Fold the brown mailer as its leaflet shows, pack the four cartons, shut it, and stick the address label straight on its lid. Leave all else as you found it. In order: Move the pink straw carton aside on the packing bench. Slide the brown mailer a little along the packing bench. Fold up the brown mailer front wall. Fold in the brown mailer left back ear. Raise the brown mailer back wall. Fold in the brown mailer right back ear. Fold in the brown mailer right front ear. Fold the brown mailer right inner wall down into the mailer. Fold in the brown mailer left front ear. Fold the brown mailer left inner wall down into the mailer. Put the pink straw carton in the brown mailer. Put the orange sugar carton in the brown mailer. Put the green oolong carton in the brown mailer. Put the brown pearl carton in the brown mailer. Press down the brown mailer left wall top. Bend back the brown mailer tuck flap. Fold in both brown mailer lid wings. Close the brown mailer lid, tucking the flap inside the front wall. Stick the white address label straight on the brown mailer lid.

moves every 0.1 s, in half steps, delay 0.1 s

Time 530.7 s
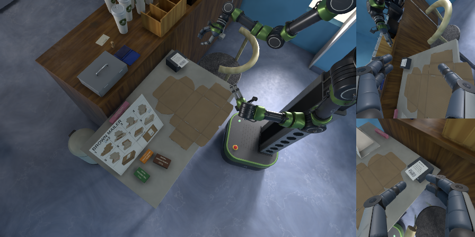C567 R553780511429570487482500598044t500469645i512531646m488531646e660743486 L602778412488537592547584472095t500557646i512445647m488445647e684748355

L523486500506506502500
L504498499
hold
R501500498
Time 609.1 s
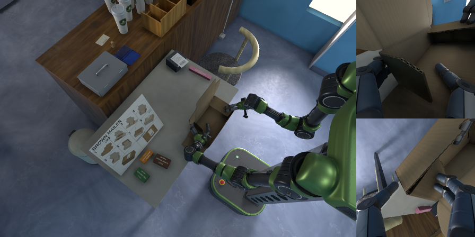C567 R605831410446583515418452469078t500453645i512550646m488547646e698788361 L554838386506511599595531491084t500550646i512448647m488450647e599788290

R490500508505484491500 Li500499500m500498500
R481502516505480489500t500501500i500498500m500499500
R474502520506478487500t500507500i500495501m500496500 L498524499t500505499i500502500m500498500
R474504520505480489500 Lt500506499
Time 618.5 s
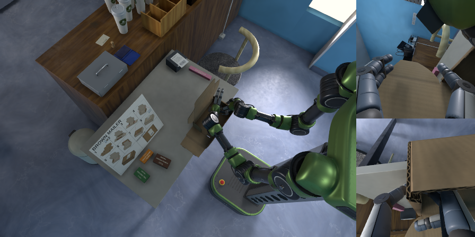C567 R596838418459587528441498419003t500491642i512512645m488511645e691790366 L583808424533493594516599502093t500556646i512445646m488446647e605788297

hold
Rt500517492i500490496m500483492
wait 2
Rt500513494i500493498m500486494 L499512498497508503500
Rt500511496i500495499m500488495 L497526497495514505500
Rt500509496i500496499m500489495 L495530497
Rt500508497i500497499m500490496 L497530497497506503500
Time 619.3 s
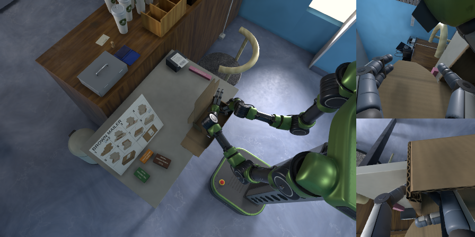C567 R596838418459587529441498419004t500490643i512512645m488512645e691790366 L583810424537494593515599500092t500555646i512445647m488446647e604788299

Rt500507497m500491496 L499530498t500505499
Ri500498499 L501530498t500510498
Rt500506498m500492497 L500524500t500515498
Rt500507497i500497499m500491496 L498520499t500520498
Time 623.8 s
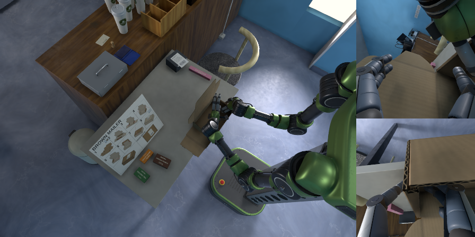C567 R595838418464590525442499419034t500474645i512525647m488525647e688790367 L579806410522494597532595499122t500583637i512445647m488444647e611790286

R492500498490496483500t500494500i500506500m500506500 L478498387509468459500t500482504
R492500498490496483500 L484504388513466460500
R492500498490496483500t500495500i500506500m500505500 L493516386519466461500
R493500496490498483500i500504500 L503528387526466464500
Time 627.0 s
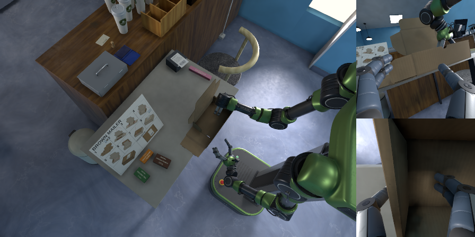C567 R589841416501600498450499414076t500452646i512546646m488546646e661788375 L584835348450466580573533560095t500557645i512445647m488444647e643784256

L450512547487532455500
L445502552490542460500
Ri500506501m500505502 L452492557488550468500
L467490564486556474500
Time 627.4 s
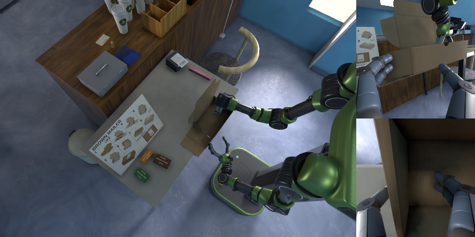C567 R589841416501600498450499414077t500452646i512546647m488546646e661789375 L578836355458481589587519545096t500557645i512445647m488444647e640786264

Ri500506501m500506502 L495492567486558482500
L520496565488558491500m500501500
L540502550492556506500
Ri500507500 L547510533494552521500t500499500i500501500m500502500
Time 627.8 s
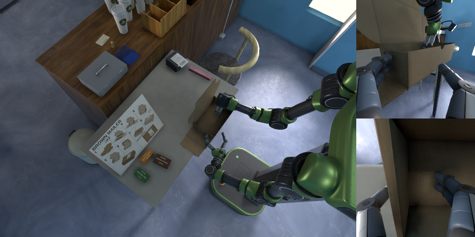C567 R589841416501600498450499413076t500452646i512546647m488546647e661789375 L577835365487491599599510513096t500557645i512444646m488444647e627790272

L536518514498546537500
L520520501500542546500t500498500m500501500
Ri500507500 L505522491503540552500i500503500m500501500
Rm500507501 L497522489503540552500t500498500i500502500
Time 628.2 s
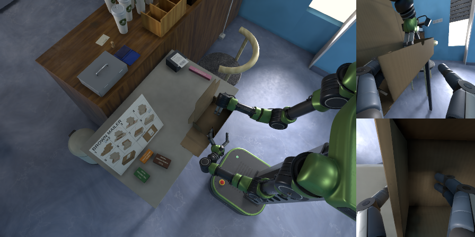C567 R589841416500600498450499413077t500452646i512547647m488546647e662789375 L584838369517494598595527485095t500556645i512444646m488445647e619790277

L495522488502538554500i500504501m500502500
Ri500503500 L495520488501536550500
Ri500502500 L496512491501526535500i500504501m500501500
Ri500501500 L495506497502510517500t500501500i500503500m500499500
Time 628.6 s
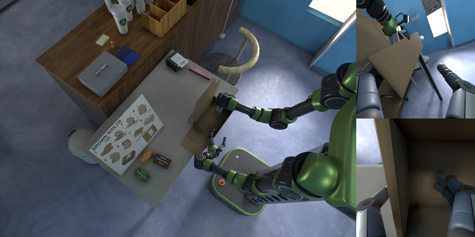C567 R589841416500600498450499413079t500452646i512550647m488547646e662789375 L584841367540501592576555466092t500554645i512445647m488446647e612790281

L487496501505488491500
Ri500500501 L479488503507470473500t500502501i500501500m500498500
Ri500499500m500508502 L471482501509458459500i500499500
L468482496513454458500t500502500i500498500
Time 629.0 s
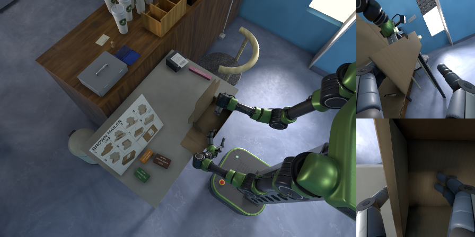C567 R589841416500600498450498413079t500452646i512550647m488546646e662789375 L582841366538500592576557469092t500555645i512447647m488446647e612790281

Ri500498500 L472488466524452463500t500501500m500499500
L476496434536448472500i500498500m500499500
Ri500497500 L488508404541448486500
Rm500509502 L499520394538448496500t500501500i500498500m500498500
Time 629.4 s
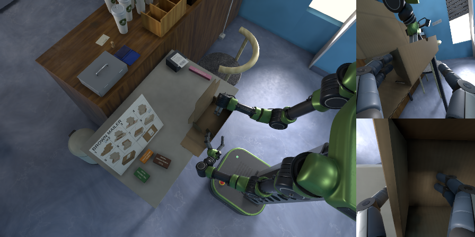C567 R589841416500600498450499413078t500452646i512550646m488546646e662789375 L577838362509482598592540498095t500557646i512445647m488445647e618791278

Ri500497500 L509534395531450500500
Ri500497501 L509548403521454499500t500503500i500496500m500496500
Rm500510502 L499568427501460488500m500497500
Ri500497501 L488582451485470477500
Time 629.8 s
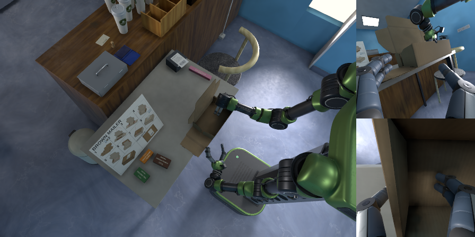C567 R589841416500600498450499414077t500452646i512548646m488546646e662789375 L577843343480463591588535533098t500558646i512443647m488443647e625790277

L488568476483482477500
Ri500496500
Rm500511501 L496514499495498495500
hold
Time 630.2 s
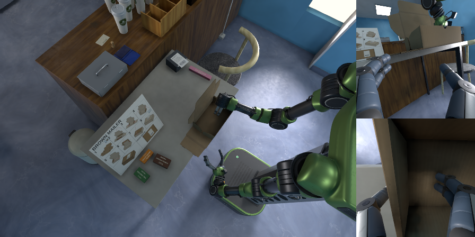C567 R589841416500600498450499414077t500452646i512548647m488546647e662789375 L575854337464472589586528543102t500560646i512441647m488441647e623790278

hold
L475508518493500496500t500501500i500499500m500499500
Ri500496500m500512501 L453512535485500494500t500503500i500498500m500498500
L439510544485498496500
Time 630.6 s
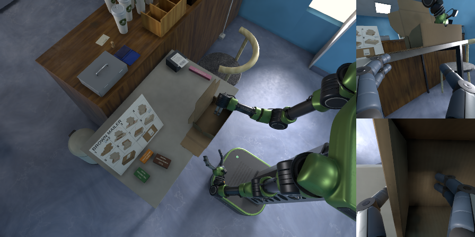C567 R589841416500600498450499414077t500452646i512547647m488546646e662789375 L574855337464474589586527543103t500560646i512441647m488441647e622790278

L444498539491496502500
L458472526508502508500
L474444514521510514500
Ri500498500m500512501 L487426511530518520500
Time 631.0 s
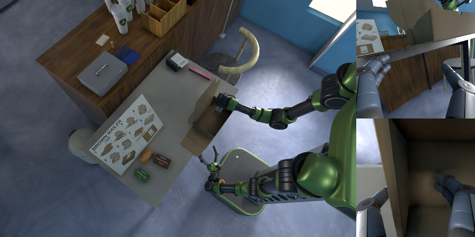C567 R589841416500600498450499414077t500452646i512546646m488546646e662789375 L565854344463478590586530542107t500563646i512439647m488439647e618791278

L492420514530522529500t500499500
L495422526528526536500
Rm500513501 L500428531520528543500
Ri500499501 L504440532508528548500
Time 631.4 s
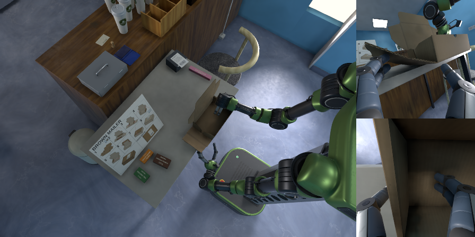C567 R589841416500600498450499414076t500452646i512546646m488546646e662789375 L563841346478459588586536538106t500562646i512439647m488439647e613790279

L507450527497528551500
L506464522484528552500t500496500i500503500m500503500
L502474515476526552500t500492501i500506501m500506501
Ri500500501 L497484512468522551500t500501500i500501500m500500499
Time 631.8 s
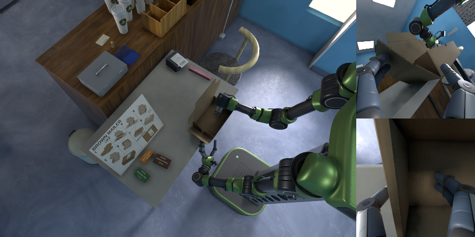C567 R589841416500600498450499414076t500452646i512546647m488547646e662789375 L565831351506456589577559524105t500561646i512439647m488439647e611790280

L494490509464520550500t500502500m500499500
L493492511462520548500
Rm500514501 L490492514464520548500m500501500
Ri500501500 L489490520464520548500t500496500i500503500m500504500
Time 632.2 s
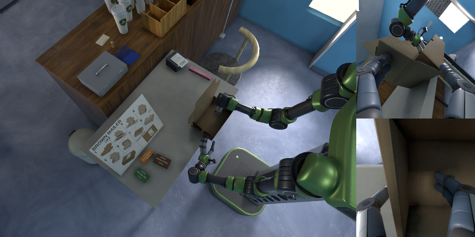C567 R589841416500600498450499414077t500452646i512546647m488547646e662789375 L565830353529479594557582501103t500560646i512440647m488440647e614790279

L487488526464520548500t500492501i500507501m500507501
L488486530464520550500t500486501i500512501m500511501
L487486532467518547500t500502500i500501500m500498500
L491490525477512533500t500506499
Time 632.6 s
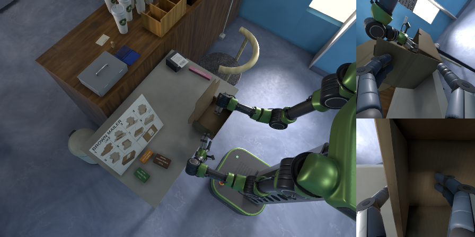C567 R589841416500600498450499414077t500452646i512546647m488547647e662789375 L564828356542510590530593476091t500553647i512444647m488447647e614790280

Ri500501500 Li500495499
L498498506497502505500i500496499
Ri500501500 L499500502
Li500497500
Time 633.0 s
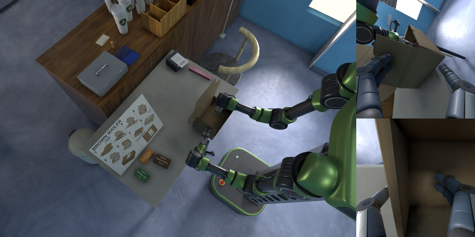C567 R589841416500600498450499414077t500452646i512546647m488547646e662789375 L563827359544525586514593466099t500559646i512442646m488442647e613790280

L499502502498500501500i500501500
Ri500502500 L505500512484498514500t500496500i500505501m500502500
Rm500514500 L510500525470496527500t500490501i500510501m500507501
L514500533459492539500t500480500i500518501m500515501
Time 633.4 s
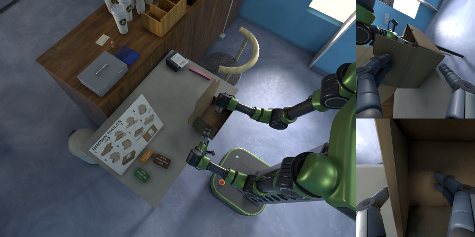C567 R589841416500600498450499414077t500452646i512547647m488547646e662789375 L563827360542531585510592461098t500557646i512442646m488443647e613790280

L514502535456490542500t500478499i500521500m500518500
L511508530457488544500t500476497i500524499m500520499
L507512527459488545500t500509500i500499500m500497499
Ri500501501m500513501 L503514521462490544500m500491499
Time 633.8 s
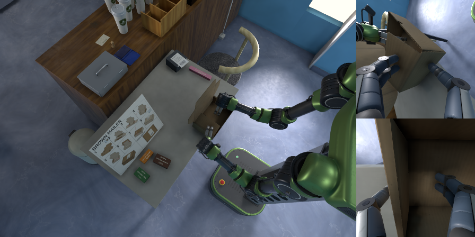C567 R589841416500600498450499414078t500452646i512547646m488548646e662789375 L565828365526560576491580440055t500532645i512460647m488460647e617791278

L499512518466490543500t500508500i500499500m500498499
L496508515473494538500t500504500i500497500m500496499
L494506515479496534500t500498500m500502500
L493506513482498530500i500502500m500501500
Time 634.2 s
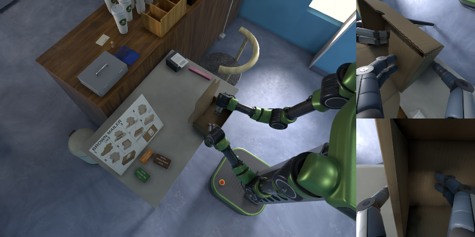C567 R589841416500600498450499414077t500452646i512547647m488547646e662789375 L565830368505577563477563426074t500545646i512453646m488454646e617791278

L491506510482500528500t500497499i500501500m500505500
L492506508485500525500t500496499i500504500m500503500
L492506508486500523500t500495499i500504500m500503500
L492506508487500519500t500494500i500507500m500505500
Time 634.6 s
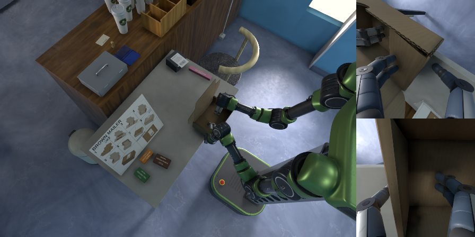C567 R589841416500600498450499414078t500452646i512547647m488548646e662789375 L563831369492583556468551420070t500542645i512453646m488457646e616791279

L492508508487500517500t500495500i500507500m500506500
L494508509490500516500t500495500i500507500m500506500
L494508507492500514500t500495500i500507500m500505500
Rm500512501 L494508507492502514500t500495500i500507500m500505500
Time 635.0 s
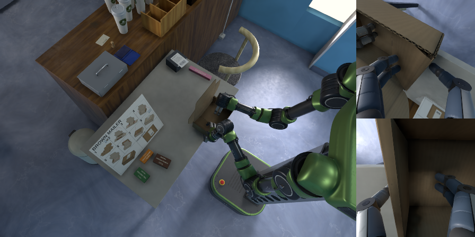C567 R589841416500600498450499414078t500452646i512547647m488548646e662789375 L562832371483585550463541417059t500536645i512458646m488462646e615790281

L492510506490502514500t500496500i500507500m500505500
L492512506490502514500t500496500i500507500m500505500
L493512504490502516500t500496499i500507500m500505499
L495512503490504516500t500496499i500507500m500505499
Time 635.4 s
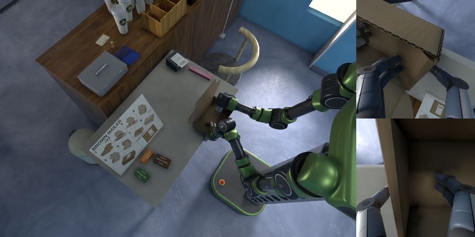C567 R589841416500600498450499414078t500452646i512547647m488548646e662789375 L561833372476586546458534416050t500531645i512463646m488466646e615790282

Ri500500501 L496512501489506518500t500496500i500506500m500505500
L494514500489508518500t500497500i500505500
L494516498489510518500t500497500i500505500m500504500
L492516498487512519500t500497500i500505500m500504500
